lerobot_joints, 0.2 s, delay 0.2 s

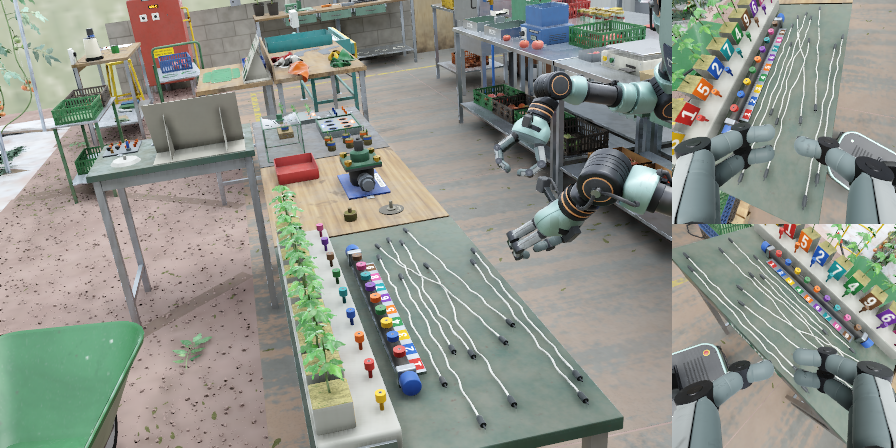R joints -16 33 129 49 -71 40, 428 -211 266, 45 45 -77, 87 -40 27, 18, tips 0 -19 129, 12 17 130, -12 17 130. L joints -16 33 129 49 -70 50, 428 211 267, 46 -45 -77, -82 -54 -18, 18, tips 0 19 129, 12 -17 130, -12 -17 130. Torso joints 945. Base. Camera 525 1353 843, 20 -90 -40, -98 -17 -12
{"right_j1.pos": -15.7, "right_j2.pos": 33.0, "right_j3.pos": 128.8, "right_j4.pos": 49.4, "right_j5.pos": -70.5, "right_j6.pos": 40.0, "right_grip.pos": 14, "right_thumb_x.pos": 0.0, "right_thumb_y.pos": -18.5, "right_thumb_z.pos": 128.9, "right_index_x.pos": 11.5, "right_index_y.pos": 16.8, "right_index_z.pos": 130.3, "right_middle_x.pos": -11.5, "right_middle_y.pos": 16.8, "right_middle_z.pos": 130.3, "left_j1.pos": -16.1, "left_j2.pos": 32.9, "left_j3.pos": 129.3, "left_j4.pos": 48.5, "left_j5.pos": -70.1, "left_j6.pos": 50.4, "left_grip.pos": 14, "left_thumb_x.pos": 0.0, "left_thumb_y.pos": 18.6, "left_thumb_z.pos": 128.7, "left_index_x.pos": 11.5, "left_index_y.pos": -16.5, "left_index_z.pos": 129.8, "left_middle_x.pos": -11.5, "left_middle_y.pos": -16.5, "left_middle_z.pos": 129.8, "t1.pos": 945.0, "forward.pos": 0.0, "left.pos": 0.0, "turn_left.pos": 0.0}

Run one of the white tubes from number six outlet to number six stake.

{"right_j1.pos": -16.4, "right_j2.pos": 35.4, "right_j3.pos": 127.9, "right_j4.pos": 53.2, "right_j5.pos": -67.0, "right_j6.pos": 46.0, "right_grip.pos": 16, "right_thumb_x.pos": 0.0, "right_thumb_y.pos": -19.1, "right_thumb_z.pos": 129.0, "right_index_x.pos": 11.5, "right_index_y.pos": 18.3, "right_index_z.pos": 130.8, "right_middle_x.pos": -11.5, "right_middle_y.pos": 18.3, "right_middle_z.pos": 130.8, "left_j1.pos": -16.8, "left_j2.pos": 35.9, "left_j3.pos": 128.0, "left_j4.pos": 53.4, "left_j5.pos": -66.3, "left_j6.pos": 46.5, "left_grip.pos": 16, "left_thumb_x.pos": 0.0, "left_thumb_y.pos": 18.7, "left_thumb_z.pos": 129.8, "left_index_x.pos": 11.5, "left_index_y.pos": -18.1, "left_index_z.pos": 130.3, "left_middle_x.pos": -11.5, "left_middle_y.pos": -18.1, "left_middle_z.pos": 130.3, "t1.pos": 945.0, "forward.pos": 0.0, "left.pos": 0.0, "turn_left.pos": 0.0}
